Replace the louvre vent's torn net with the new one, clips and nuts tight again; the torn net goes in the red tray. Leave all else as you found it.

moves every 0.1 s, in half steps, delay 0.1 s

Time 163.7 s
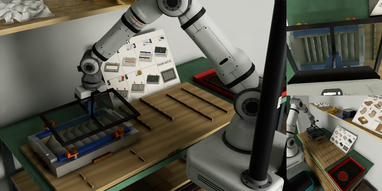C528 R444685555488598516579499561007e523567527

R470508490
hold
hold
hold
hold
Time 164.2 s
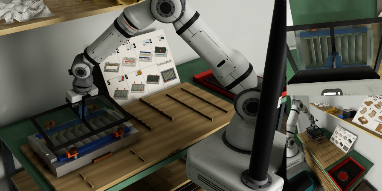C528 R439687553487598517578500562007e518571526

R500516500501502502500
R502530499
R503536496
R503528496
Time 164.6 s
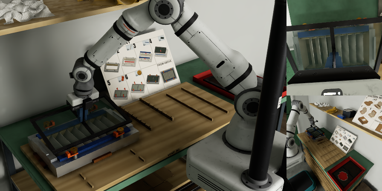C528 R439691553487598517579500562007e517573526

R503522496
R503516496
R504510494497500499500
R505506493496500497500
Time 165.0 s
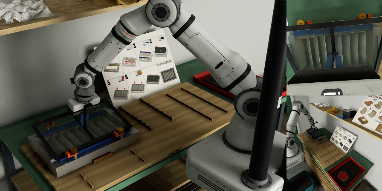C528 R439696552487598517579500561007e515575527

R504504495496500497500
R504504495495500496500
R504506495494500496500
R504506495493500495500
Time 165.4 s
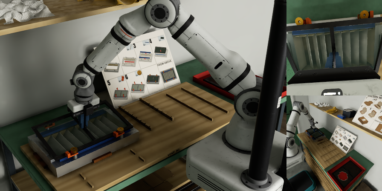C528 R440697552489598514579500562007e514576527

R504508495492500493500
R503510496492500493500
R504510498489500492500
R504510498489500492500
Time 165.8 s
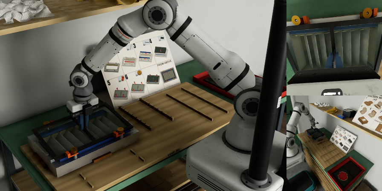C528 R439698552493599509578500562007e512578529

hold
R504502495
hold
hold
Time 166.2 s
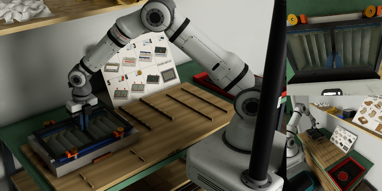C528 R439699552496600505578500562007e511580530

R503504496495500496500
R504508498493500495500
R502508499493502495500
R501506502495502496500
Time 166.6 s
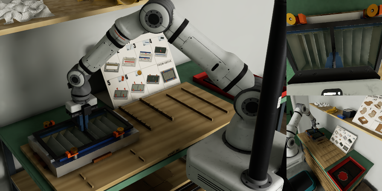C528 R439700552498600502578500562007e510581531

hold
R499500503
hold
hold
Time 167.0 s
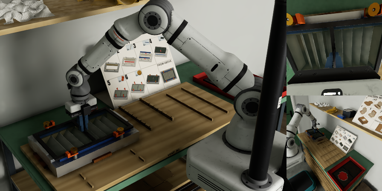C528 R439701552500600500579500561007e509583532

R500500500500500500533
hold
hold
R500500500
hold
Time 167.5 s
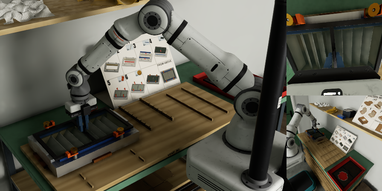C528 R439701552500600500579500561017e509583532

hold
hold
hold
R500492500500488500500
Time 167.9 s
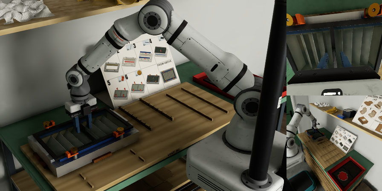C528 R439701552500600500579500561040e509583532

R500476500500468500500
R510462497500446500500
R527456491500430500500
R554462483500420500500
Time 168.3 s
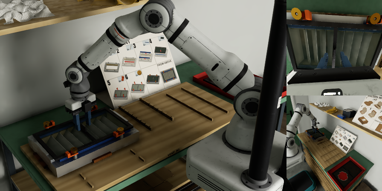C528 R440697552500600500564500576040e511580532

R583476473500414500500
R604490467502412499500
R612500465502412499500
R596508469501412497500
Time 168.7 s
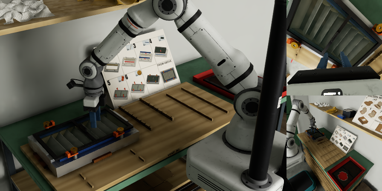C528 R455692548499600500510500599040e521569529

R570516478499416498500
R539524489499424498500
R516532496501436497500
R504532498501454497500
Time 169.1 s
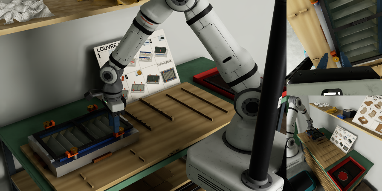C528 R470694543499600500453500588040e528563527

R499526498500478500500
R500516500
R503506501500500500500
hold
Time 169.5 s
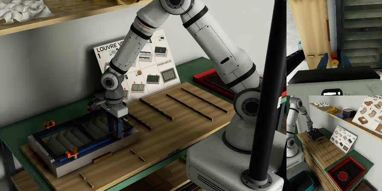C528 R471700543500600500436500576040e525566527

hold
R500500500
R500500500500500500476
hold
hold
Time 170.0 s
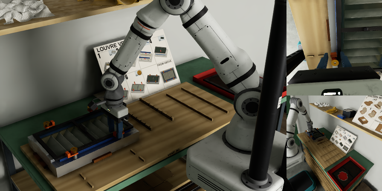C528 R471700543500600500436500576039e525566527

hold
hold
hold
R500498500
R500496500499500503500
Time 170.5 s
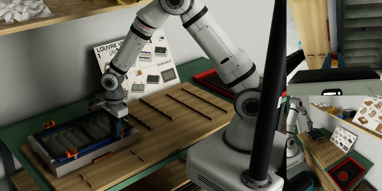C528 R471700543500600500436500576019e525566527

R500494500497508504500
R499496503498520501500
R497496508500542500500
R494498514502570499500
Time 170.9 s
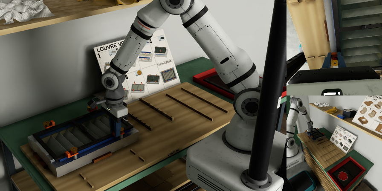C528 R471700543499600499443500582019e525566528

R494498519501592497500
R496500522499606498500
R500500522500614500500
R506500521500616500500
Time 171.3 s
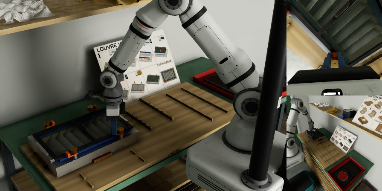C528 R470700547500600500507500600019e524567529

R510500520500610500500
R511500517500600500500
R510500511500574500500
R506500504500536500500
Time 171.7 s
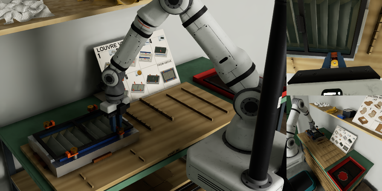C528 R472700551500600500573500568019e525567532

hold
hold
R500500500500500500521
hold
hold
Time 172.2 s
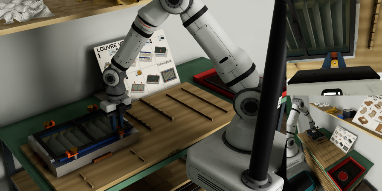C528 R472700551500600500579500562019e525567532

hold
R500500500
hold
R502500499500498500500
R506498490500490500500
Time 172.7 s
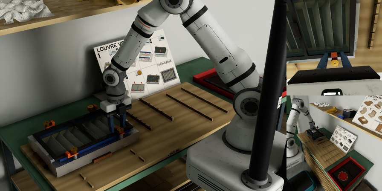C528 R472700551500600500579500561040e525567532

R512494480500476500500
R517492476500450500500
R520492478500424500500
R518496486500406500500
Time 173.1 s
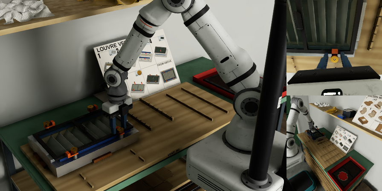C528 R474699548500600500566500575040e527565530

R513498495500406500500
R506500499500438500500
hold
R502500499
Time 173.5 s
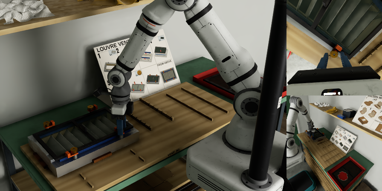C528 R477699546500600500514500599040e528563529

hold
R500500500500500500460
R500500500
hold
hold
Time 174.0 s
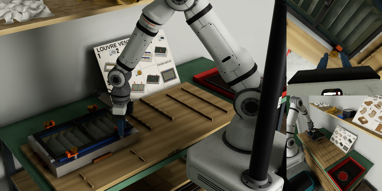C528 R477699546500600500512500599040e528563529

hold
hold
R499500498500504500500
R499500498500524500500
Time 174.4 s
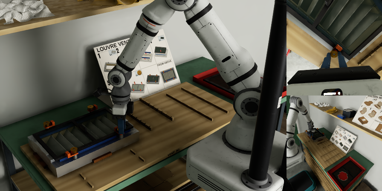C528 R477699546500600500512500599023e528563529

R500500496500548500500
R499500494500578500500
R497500495500598500500
R497500495500610500500
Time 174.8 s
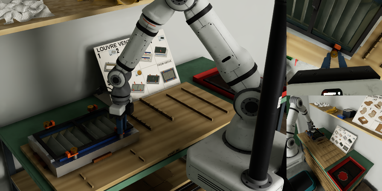C528 R477699546500600500543500590023e528563529

R495500496500612500500
R495500496498606501500
R496500497498598501500
R496500497498582501500
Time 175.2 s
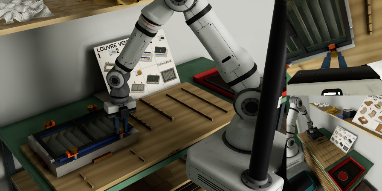C528 R476699545500600500594500535023e528564528

R497500499500564500500
R497500499500538500500
hold
hold
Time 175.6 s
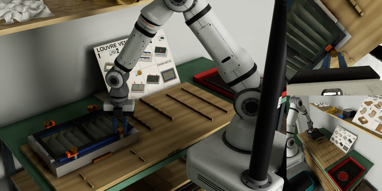C528 R475699545500600500600500493023e527564528

R500500500500504500517
hold
hold
hold
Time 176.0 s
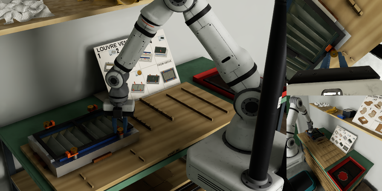C528 R475699545500600500600500491030e527564528

hold
hold
R500496500500496500500
R500484500500474500500
R497470504500448500500
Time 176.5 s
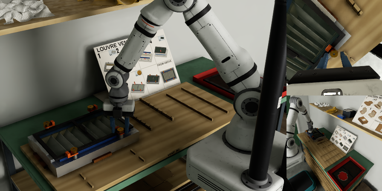C528 R475699545500600500600500491040e527564528

R489466519500424500500
R476472541500408500500
R456482576500396500500
R439488605500392500500
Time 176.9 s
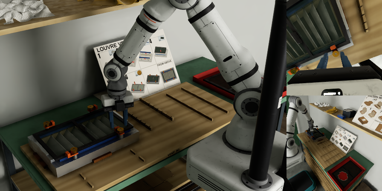C528 R473693549500600500592500539040e530562529

R427494625502390499500
R421498632502390499500
R422504629502390499500
R428508620500390500500
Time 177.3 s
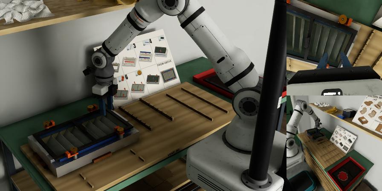C528 R459691573500600500538500592040e523572541

R446512593500392500500
R464518561503398501500
R483526529503412501500
R493530508501430502500
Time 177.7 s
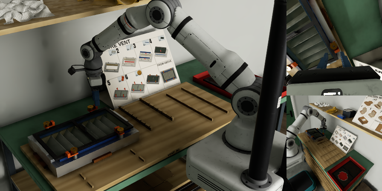C528 R447694592500600499464501593040e515585552

R500530500500460500500
R500522500
R501512497
R499502498501500502500
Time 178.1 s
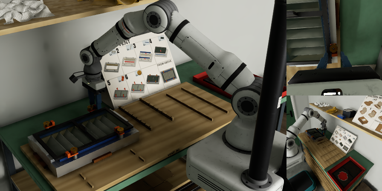C528 R446699594500600500436501577040e513589553

hold
hold
R502500499500500500476
hold
